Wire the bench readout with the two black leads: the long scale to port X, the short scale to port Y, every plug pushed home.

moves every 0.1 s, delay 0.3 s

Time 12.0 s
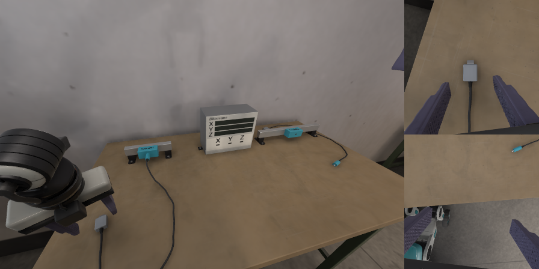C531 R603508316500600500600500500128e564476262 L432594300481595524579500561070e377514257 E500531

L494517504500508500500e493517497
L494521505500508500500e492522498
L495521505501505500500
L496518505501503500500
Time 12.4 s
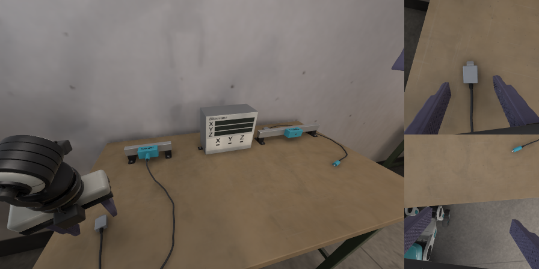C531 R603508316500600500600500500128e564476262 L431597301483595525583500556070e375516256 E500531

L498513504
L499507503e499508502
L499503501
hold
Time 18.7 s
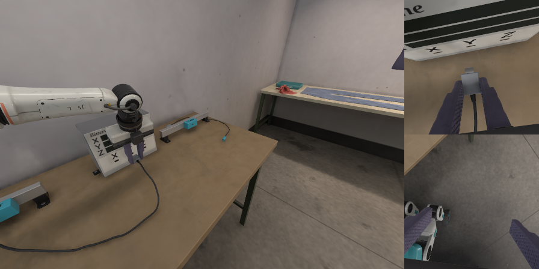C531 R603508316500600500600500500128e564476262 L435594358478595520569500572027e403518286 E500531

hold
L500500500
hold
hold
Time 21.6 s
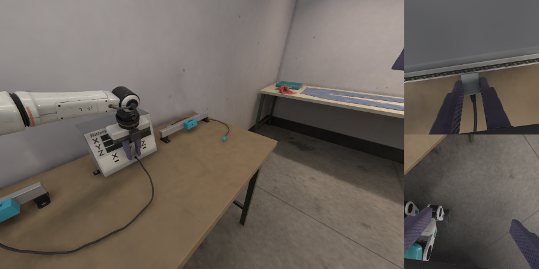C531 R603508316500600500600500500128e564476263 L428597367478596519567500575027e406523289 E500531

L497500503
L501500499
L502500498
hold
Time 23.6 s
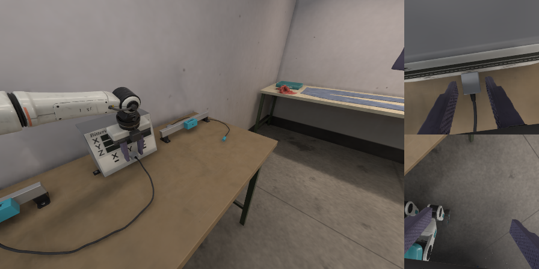C531 R603508316500600500600500500128e564476262 L429596366477595521567500575046e406522289 E500531

L510457477497488496500
L509458471496483495500
L504463467496479495500
L499468464496477494500
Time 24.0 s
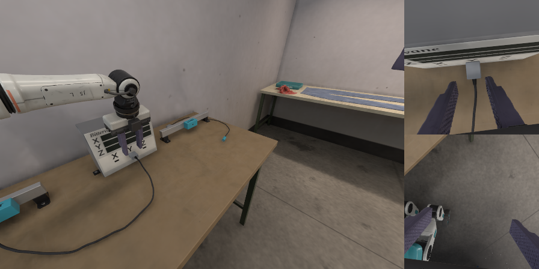C531 R603508316500600500600500500128e564476262 L433583361478596517561500579046e406517287 E500531

L492475460497476494500e481486480
L486480457498476495500
L480487455498479497500
L475493454498482498500
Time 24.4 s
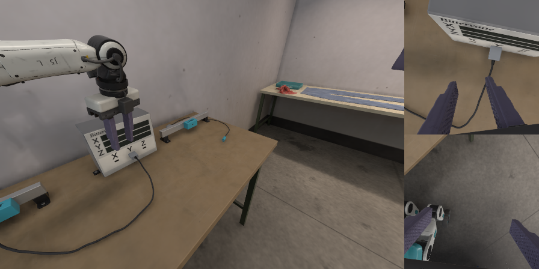C531 R603508316500600500600500500128e564476262 L434567346482598506533500595046e403509282 E500531

L472498455499486498500
L470502457499490499500
L472505464498493500500e473510470
L477506472e480509475
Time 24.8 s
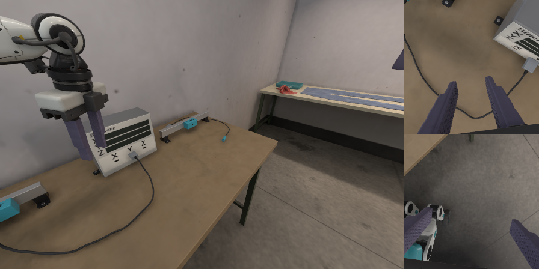C531 R603508316500600500600500500128e564476263 L426562328486599501506500600046e390506269 E500531

L484505481499499500500
L490504489
L495502494
hold
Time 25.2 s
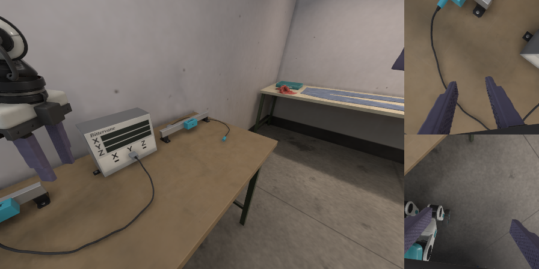C531 R603508316500600500600500500128e564476263 L415563312487599499495500600046e377511256 E500531

hold
hold
B500500496
B500500488
B500500478
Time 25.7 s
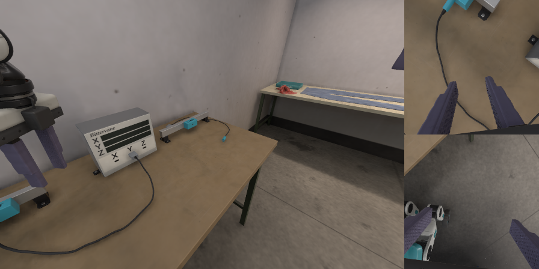C531 R603508316500600500600500500128e564476263 L412564309487599499495500600046e375513253 E500531

L501500501 B500500469
R501500499 B500500460
B500500451
L501500500 B500500444
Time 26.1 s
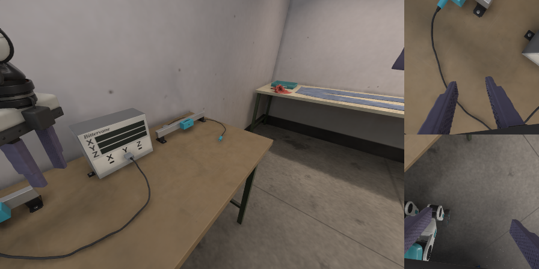C531 R603508316500600500600500500128e564476263 L412564309487599499495501600046e375513253 E500531

R501500500 B500500438
B500500432
B500500427
B500500425
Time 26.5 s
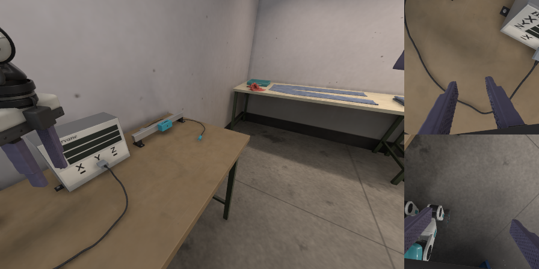C531 R603508316500600500600500500128e564476262 L412564309487599499495501600046e375513253 E500531

R500500499 B500500423
R500500499 B500500422
B500500423
B500500425
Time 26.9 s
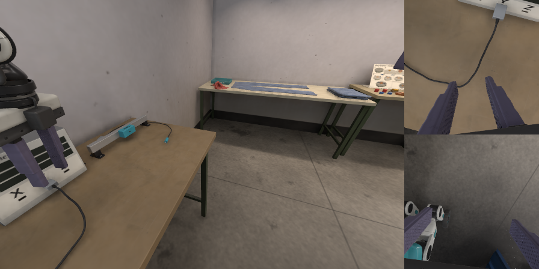C531 R603508316500600500600500500128e564476262 L412564309487599498495501600046e375513253 E500531

B500500428
B500500433
B500500438
B500500445
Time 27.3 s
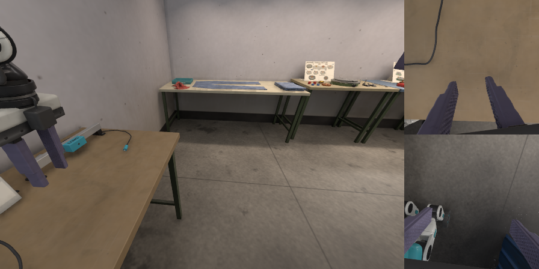C531 R603508316500600500600500500128e564476262 L412564309487599498495501600046e375513253 E500531

B500500452
R499500501 B500500460
B500500469
L499500500 B500500479
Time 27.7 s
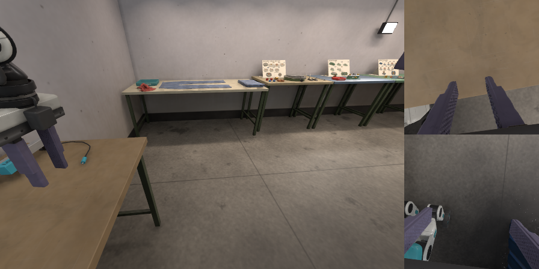C531 R603508316500600500600500500128e564476262 L412564309487599498495501600046e375513253 E500531

B500500489
R499500501 L499500499 B501500497
B506500503
B513500506
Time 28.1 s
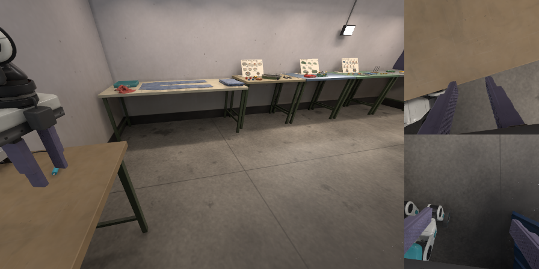C531 R603508316500600500600500500128e564476262 L412564309486599498495501600046e375513253 E500531

B521501509
B528501512
B535500516
B541500519
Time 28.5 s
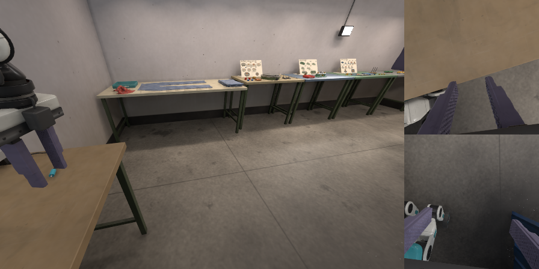C531 R603508316500600500600500500128e564476263 L412564309487599499495500600046e375513253 E500531

B547501521
R499500501 B552501523
B556501525
B560502527
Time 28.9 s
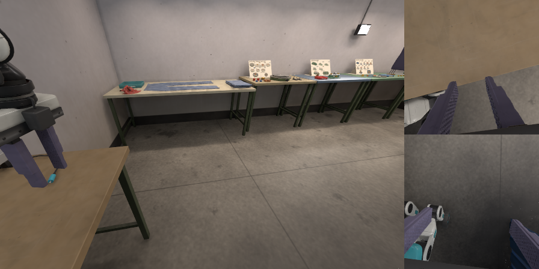C531 R603508316500600500600500500128e564476263 L412564309487599499495500600046e375513253 E500531

L499500500 B564502529
B566502530
B568502530
B569502531
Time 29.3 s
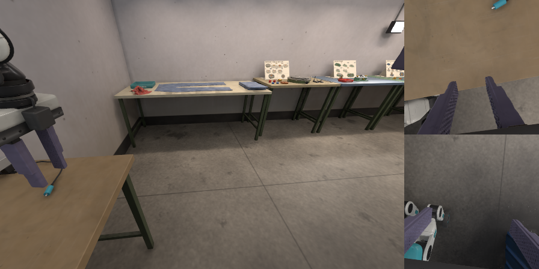C531 R603508316500600500600500500128e564476263 L412564309487599499495500600046e375513253 E500531

B570502532
B569502531
B568502530
B566502530
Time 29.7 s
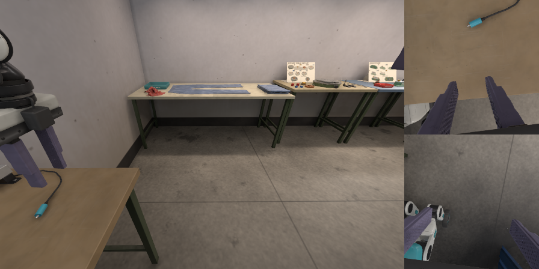C531 R603508316500600500600500500128e564476263 L412564309487599499495501600046e375513253 E500531

B563502529
B559501527
B555501525
B551501523
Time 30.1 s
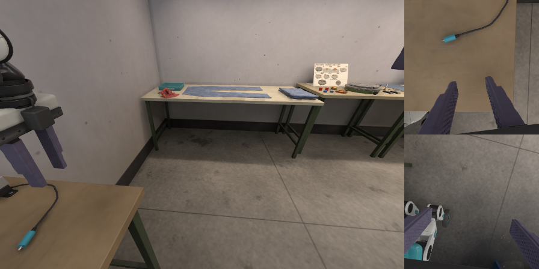C531 R603508316500600500600500500128e564476263 L412564309487599499495501600046e375513252 E500531

B545501520
B539501518
L501500499 B533500515
B527500512
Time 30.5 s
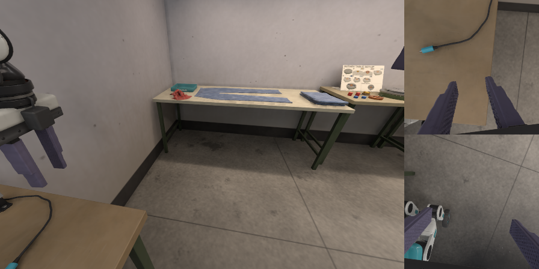C531 R603508316500600500600500500128e564476266 L412564309487599499495501600046e374513254 E500531

R501500499 B520500509
B512500505
L500499499
hold
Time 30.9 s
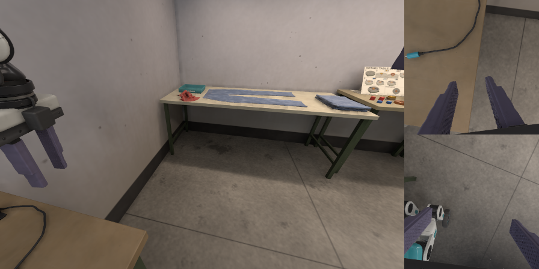C531 R603508316500600500600500500128e564476262 L412564309487599499495501600046e375513252 E500531

hold
hold
hold
E506501
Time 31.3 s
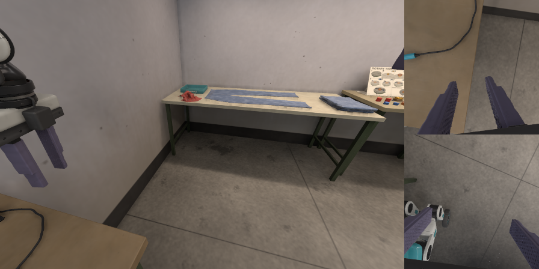C531 R603508316500600500600500500128e564476263 L412564309487599499495501600046e375513253 E500531

E528503
E560506
E592510
E616512
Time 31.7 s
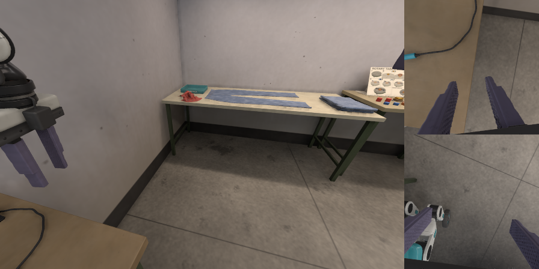C531 R603508316500600500600500499128e564476262 L412564310487599499495501600046e375513253 E500531

E625513
E618513
E595511
E561507
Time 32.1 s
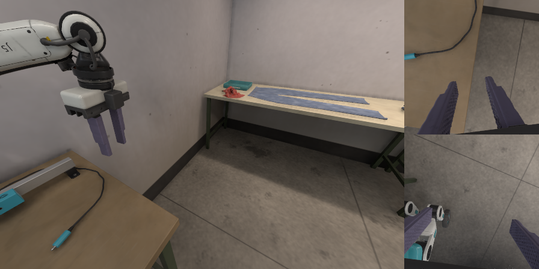C533 R627507276500600500594500466128e572475239 L445563335487599503529501596046e391512294 E520533

hold
hold
hold
hold
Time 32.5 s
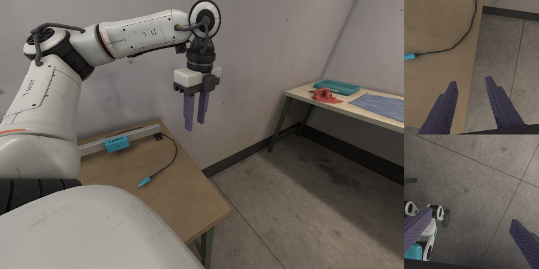C536 R636506217500600500570500429128e570474207 L497562348490599509568501574046e431511335 E546536

hold
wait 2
B500500507
B500500521
B500500538
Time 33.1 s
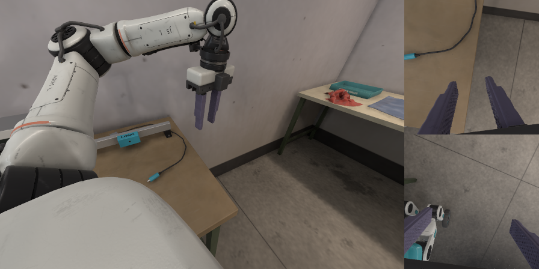C536 R635506211500600500567500426128e570474204 L502562348490599509571501571046e436511338 E548536

R499499502 L498500501 B500500552
B500500561
R500500501 L499500500 B500500564
B499500561
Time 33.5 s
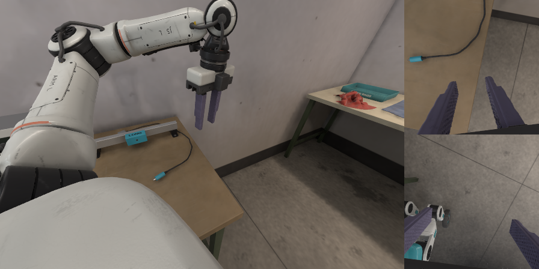C536 R635506211500600500567500426128e569474204 L502562348490599509571501571046e435511338 E548536

B499500554
B500500542
B501500526
R501501499 L502500500 B500500510
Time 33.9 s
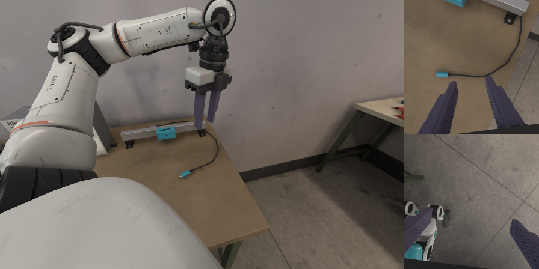C536 R635506211500600500567500426128e570474204 L502562348490599509571501571046e435511338 E548536

R501501498 L502500499
hold
L500500500
hold
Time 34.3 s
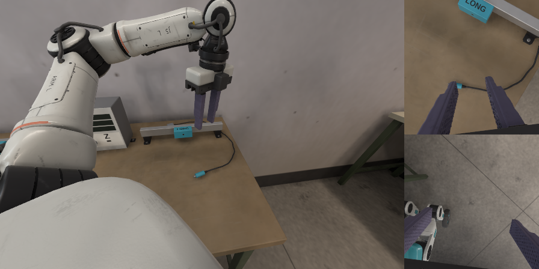C536 R635506211500600500567500426128e570474204 L502562348490599509571501571046e435511338 E548536

hold
hold
L495502508500498500518
L490506518500495499500
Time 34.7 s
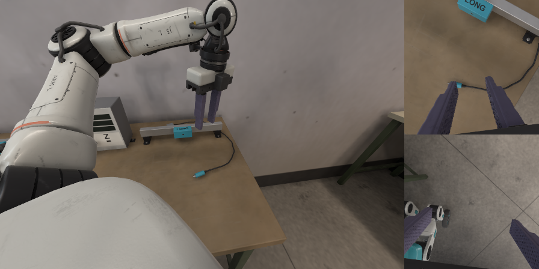C536 R635506211500600500567500426128e570474204 L502562348490599509571501571046e436511338 E548536

L482511531500491498500
L476514543501488498500
L472516549502486498500
L471517551502484498500e485513498
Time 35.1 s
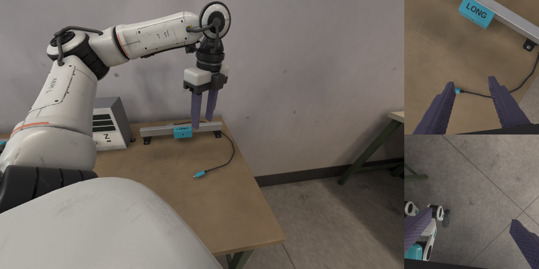C536 R635506211500600500567500426128e570474204 L500563352490599509568500573054e434513338 E548536

L470518551503482499500
L471519551504481499500
L471520550504480500500
L471520550505478502500
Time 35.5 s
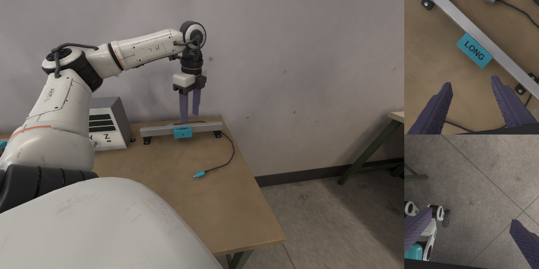C536 R635506211500600500567500426128e570474204 L488570372492599508551498586064e427520338 E548536

L472521547506475503500
L474521543506474505500e519497506
L478520536506474507500
L483517527505474509500
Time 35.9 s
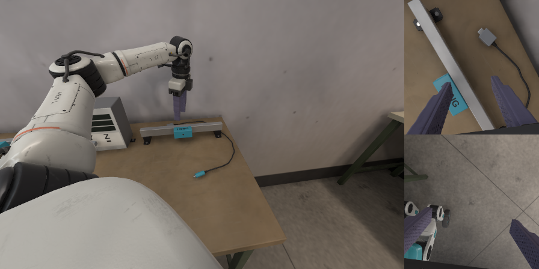C536 R635506211500600500567500426128e570474204 L473580397488599510517492598064e427524339 E548536

L489514516504478509500
L495510507503483507500
L498506503501488505500
L499503501500493503500
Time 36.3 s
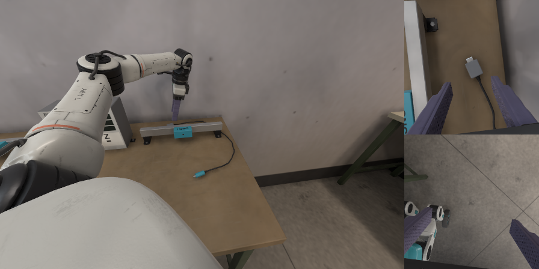C536 R635506211500600500567500426128e570474204 L464589411473596508479486597064e439523343 E548536

L500502500
hold
hold
hold
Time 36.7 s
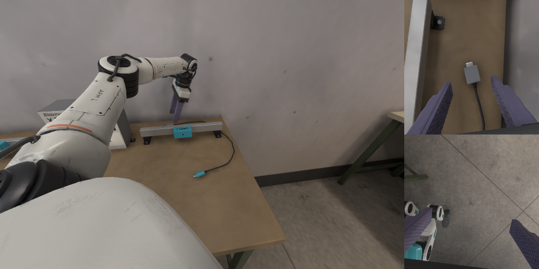C536 R635506211500600500567500426128e569474204 L463591412466594504465483592064e448525345 E548536

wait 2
L498506501500500500476
L496513502499500500500
L494518502e499511502
L494520502499501500500e497514502
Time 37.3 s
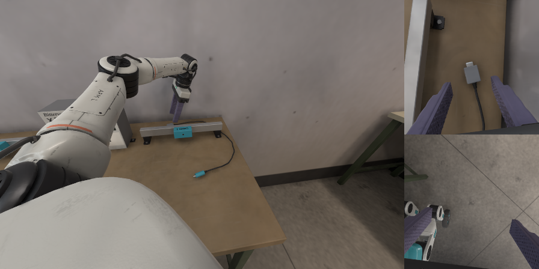C536 R635506211500600500567500426128e570474204 L463591412466594504465483592064e448525345 E548536

L493520502e497510501
L494517501
L496512501
L498507500
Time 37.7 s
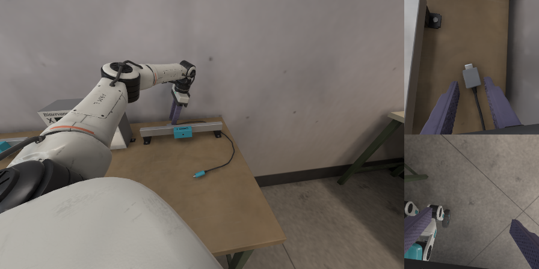C536 R635506211500600500567500426128e570474204 L460598413466594503465484593040e448529345 E548536

L499503500
hold
hold
L500500500500500500460
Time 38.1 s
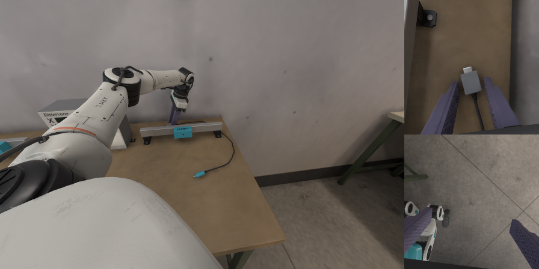C536 R635506211500600500567500426128e570474204 L459604413466594503466485593040e447531345 E548536

hold
hold
hold
hold
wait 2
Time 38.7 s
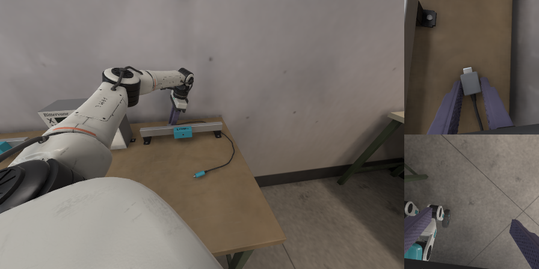C536 R635506211500600500567500426128e570474204 L458604413466594503466484593030e447531346 E548536

hold
L501494500
L503486499500501500500
L505475498500502500500
L506464496500502500500
L508456495500503500500
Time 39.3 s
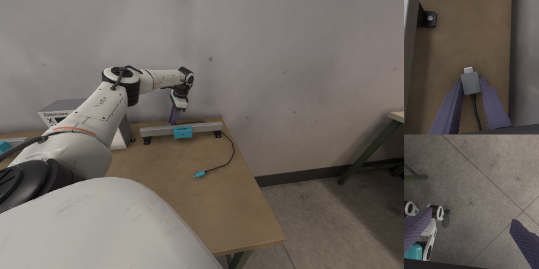C536 R635506211500600500567500426128e570474204 L459603413466594503466485593028e447531345 E548536

L510452493499505500500
L513451491499507500500
L515452489500508501500
L516454485500510501500
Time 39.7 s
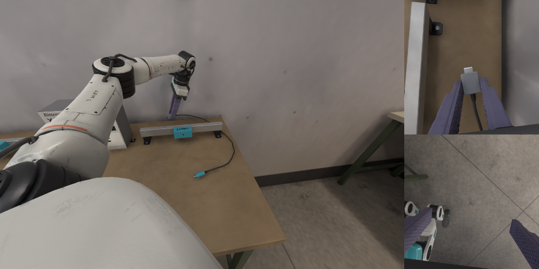C536 R635506211500600500567500426128e570474204 L462586411466594505470484594028e445525344 E548536

L518456481500512500500
L520459478499514500500e496480491
L521463474499515500500
L522468470499518500500
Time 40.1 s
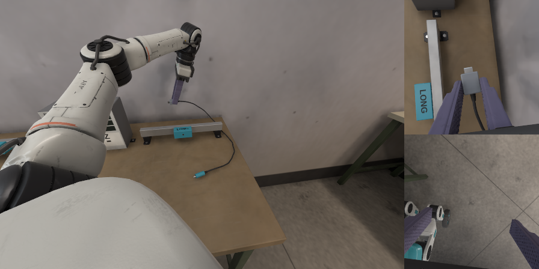C536 R635506211500600500567500426128e569474204 L469564406467594510484484597028e445517342 E548536

L521473467499520500500
L520480464499522500500e487489492
L520486462499523500500e485489491
L517492460499525500500e483496493
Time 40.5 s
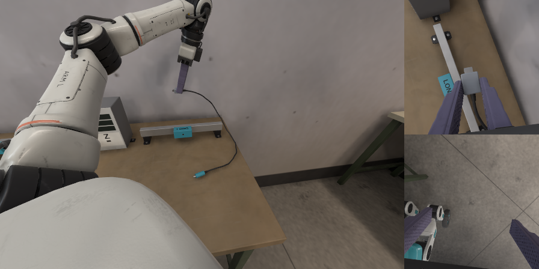C536 R635506211500600500567500426128e570474204 L478548393471594518510484598028e442509339 E548536

L514498460499526500500e482503495
L510503461499527500500e481507497
L506506462498528500500
L502509465498528500500
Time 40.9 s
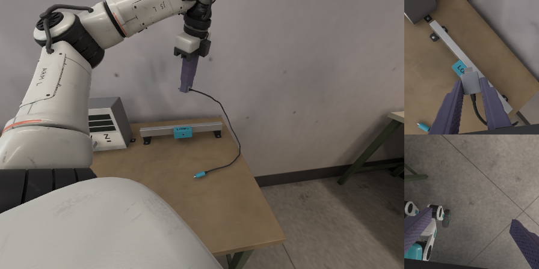C536 R635506211500600500567500426128e570474204 L486543376479593529546484587028e435506335 E548536

L499510468498527500500
L497510474498523500500
L496509480499518500500
L498507487499513500500
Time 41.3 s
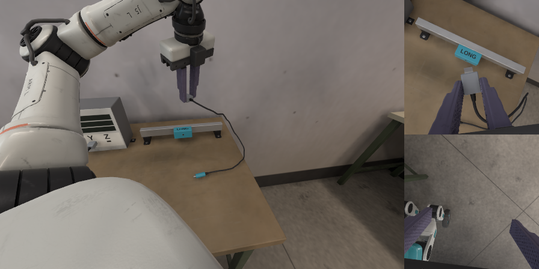C536 R635506211500600500567500426128e570474204 L488545360492593535578484560028e426511334 E548536

L499504492499508500500
hold
hold
hold
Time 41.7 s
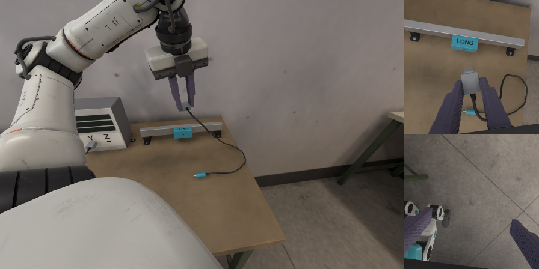C536 R635506211500600500567500426128e570474204 L487549352501594535591484539028e419517333 E548536

hold
B500500502
B500500510
B500500521
R500500501 L499500500 B500500533
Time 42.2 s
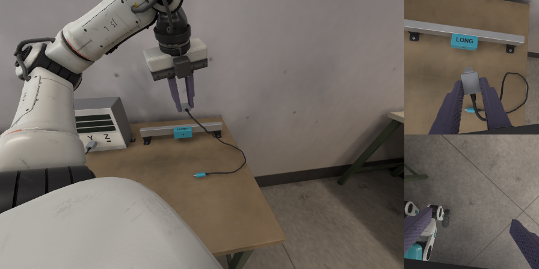C536 R635506211500600500567500426128e569474204 L487549352502594535591485538028e418518333 E548536

B500500543
R500500501 L499500500 B500500551
B500500559
R499500501 L499500500 B500500566
